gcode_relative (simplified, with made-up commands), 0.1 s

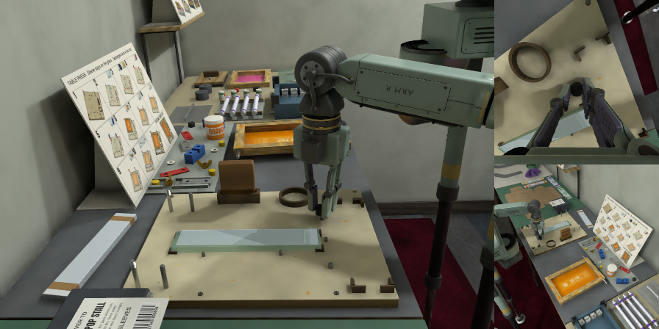R 469 206 53, 0 0 -100, -86 50 0, 20. Base. Camera 529 888 454, 9 -90 -42, -99 -7 -7

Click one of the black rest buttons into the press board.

G91 G1 X0.1 Y0.1 Z-0.9 A0.0 B0.0 C0.0 S10.2
